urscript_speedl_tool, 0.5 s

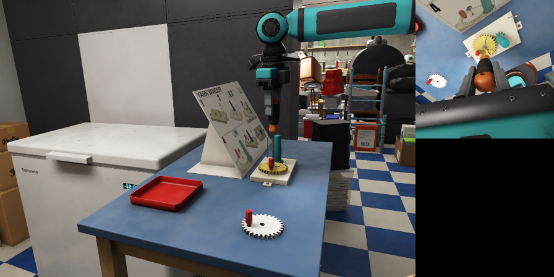R 184 143 845, 0 100 -1, 65 0 76, 31. Camera 347, -1 25 97, 100 5 0

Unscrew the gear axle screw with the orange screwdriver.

speedl(in_tool([0.000, -0.001, 0.000, 0.00, 0.00, -0.02]), a=5)
rq_move(205)
